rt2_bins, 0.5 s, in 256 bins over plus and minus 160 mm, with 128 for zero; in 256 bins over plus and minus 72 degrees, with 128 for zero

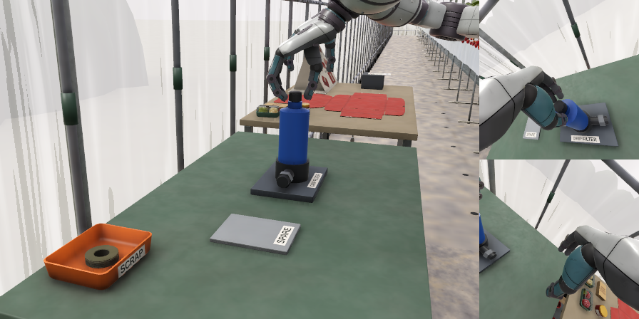R 778 -245 1026, 0 0 -100, 99 17 0, 94, tips 22 0 153, 30 115 155, 5 115 155. L 761 57 994, -1 -1 -100, -94 -35 1, 39, tips 21 -28 153, 34 -87 154, 9 -88 154. Base. Camera 556 1124 1171, 29 -91 -31, -95 -31 1

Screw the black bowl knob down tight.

0 128 128 128 128 128 128 53 128 128 128 128 128 128 128 128 128 128 129 128 128 128 230 172 128 128 128 128 128 128 128 128 128 128 128 128
